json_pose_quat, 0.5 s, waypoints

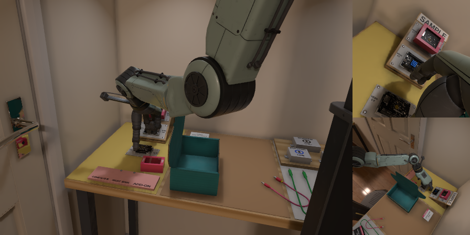R 315 -510 64, 0 0 -100, -34 -94 0, 115, tips 20 -12 148, 30 122 150, 8 124 150, -14 48 80. Base. Camera 241 318 472, -4 -93 -37, -100 3 4
{"arm": {"position": [0.315, -0.510, 0.064], "rotation": [0.001, 0.985, -0.171, -0.002], "gripper": 0.115, "thumb": [0.020, -0.012, 0.148], "index": [0.030, 0.122, 0.150], "middle": [0.008, 0.124, 0.150], "ring": [-0.014, 0.048, 0.080]}, "base": [0.000, 0.000, 0.000]}

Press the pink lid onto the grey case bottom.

{"arm": {"position": [0.306, -0.485, 0.064], "rotation": [0.000, 0.990, -0.138, -0.002], "gripper": 0.104, "thumb": [0.019, -0.005, 0.149], "index": [0.030, 0.115, 0.150], "middle": [0.008, 0.117, 0.150]}, "base": [0.000, 0.000, 0.001]}
